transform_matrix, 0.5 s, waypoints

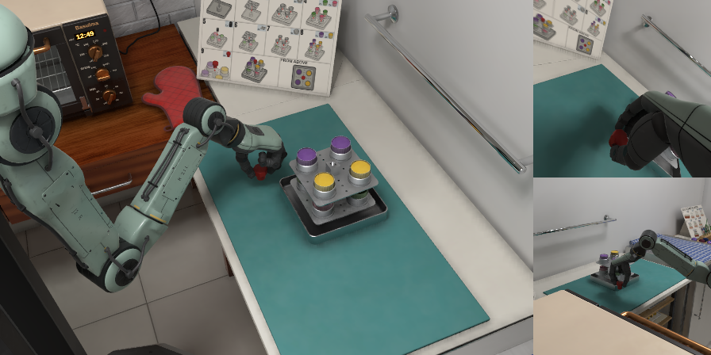R 442 322 880, 0 0 -100, 94 34 0, 27, tips 19 31 149, 30 78 150, 8 77 150, -13 50 68. Camera 385 -657 1866, 5 69 -72, 99 -13 -6
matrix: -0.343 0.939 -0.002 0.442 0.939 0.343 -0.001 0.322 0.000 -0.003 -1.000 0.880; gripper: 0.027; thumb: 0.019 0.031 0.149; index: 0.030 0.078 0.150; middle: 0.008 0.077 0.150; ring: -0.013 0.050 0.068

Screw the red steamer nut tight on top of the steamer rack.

matrix: -0.344 0.939 -0.003 0.442 0.939 0.344 -0.002 0.323 -0.001 -0.003 -1.000 0.930; gripper: 0.012; thumb: 0.020 0.047 0.145; index: 0.029 0.071 0.148; middle: 0.007 0.069 0.148; ring: -0.013 0.052 0.067
